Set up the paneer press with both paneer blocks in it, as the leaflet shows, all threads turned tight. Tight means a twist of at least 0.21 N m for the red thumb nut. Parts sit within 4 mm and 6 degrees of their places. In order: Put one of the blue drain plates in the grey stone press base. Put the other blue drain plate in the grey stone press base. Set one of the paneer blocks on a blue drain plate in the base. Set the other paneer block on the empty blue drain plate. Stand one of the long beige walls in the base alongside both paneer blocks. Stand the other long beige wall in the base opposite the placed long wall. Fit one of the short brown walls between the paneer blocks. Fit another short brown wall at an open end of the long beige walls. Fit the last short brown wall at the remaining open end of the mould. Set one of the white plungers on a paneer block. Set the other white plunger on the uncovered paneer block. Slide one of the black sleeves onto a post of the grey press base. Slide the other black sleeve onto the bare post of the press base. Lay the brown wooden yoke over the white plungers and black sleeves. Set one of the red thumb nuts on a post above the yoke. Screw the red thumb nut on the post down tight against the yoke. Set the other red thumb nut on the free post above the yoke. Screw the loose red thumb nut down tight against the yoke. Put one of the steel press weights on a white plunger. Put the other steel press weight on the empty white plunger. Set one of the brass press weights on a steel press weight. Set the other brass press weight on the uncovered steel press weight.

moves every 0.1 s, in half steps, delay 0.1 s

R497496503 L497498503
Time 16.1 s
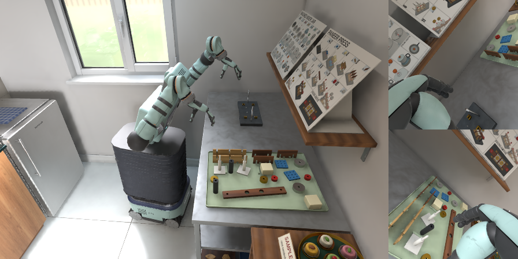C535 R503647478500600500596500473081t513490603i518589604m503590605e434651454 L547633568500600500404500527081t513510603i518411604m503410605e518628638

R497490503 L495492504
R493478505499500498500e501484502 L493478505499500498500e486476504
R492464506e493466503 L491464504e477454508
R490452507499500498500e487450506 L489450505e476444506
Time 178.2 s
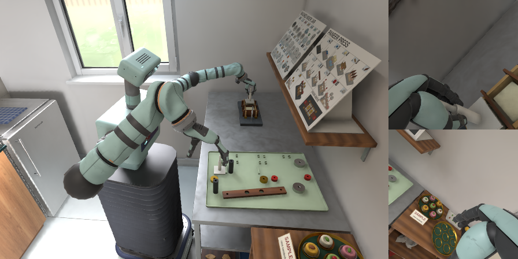C535 R503608374499600500596501471081t513490603i518589604m503590605e425607355 L588683613504600504400504503007t513471604i520449605m505453605e492647601

L497502499t503486495i498511496m500503498
L499502498t502487495
L499504498t502487496
L497508497m500503499
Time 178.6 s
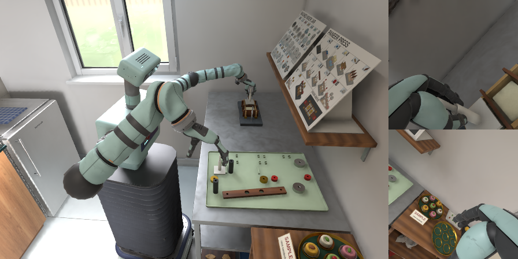C535 R503608374499600500596501470081t513490603i518589604m503590605e426607355 L589684613504600504400504503007t513471604i521449605m505452605e492647601

L495510498
L496508500
hold
hold
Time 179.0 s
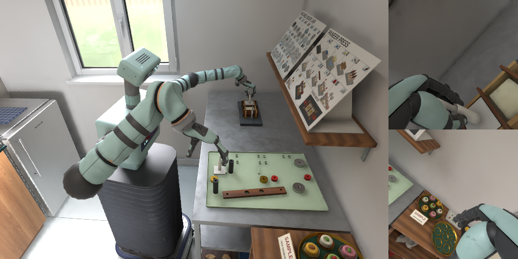C535 R503608374500600500596500471081t513490603i518589604m503590605e425607355 L588687613504600504400504503007t513471604i521449605m505453605e491648601

L497496499502498499500
hold
L497494499500500500500
hold
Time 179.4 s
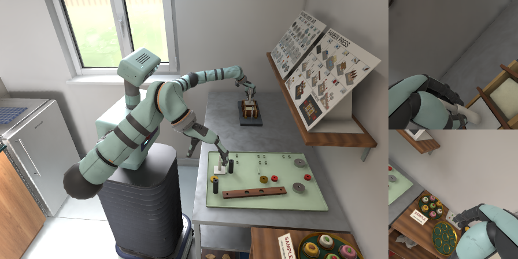C535 R503608374499600500596500471081t513490603i518589604m503590605e425607355 L588687613504600505400504502007t513471604i521449605m505453605e491648601

hold
Lt502490497i497509497m500502499
L497498497t501497499i499503499m500501500
Lt500501500i500499500m500499500
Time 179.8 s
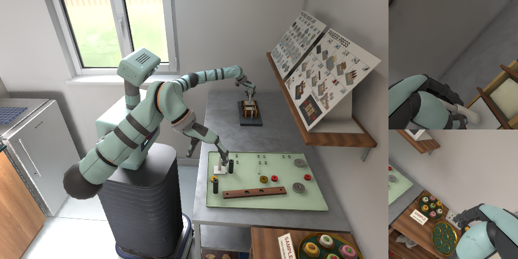C535 R503608374499600500596500471081t513490603i518589604m503590605e425607355 L588687613504600505400504502008t513471604i521449605m505453605e491648601

Lt500501500m500498500
Lt500502500i500498500m500497500
Lt500502500i500498500m500497500
Lt500505500i500495500m500493500
